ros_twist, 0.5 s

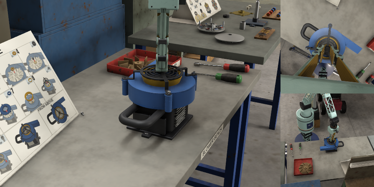R 723 -42 201, 0 0 -100, -8 -100 0, 26. Base. Camera 817 1106 603, -3 -92 -40, -100 3 0

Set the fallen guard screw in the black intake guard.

twist: {linear: {x: 0.000, y: 0.000, z: 0.000}, angular: {x: 0.00, y: 0.00, z: 0.00}}
gripper: {position: 0.046}
cmd_vel: {linear: {x: 0.000, y: 0.000}, angular: {z: 0.000}}
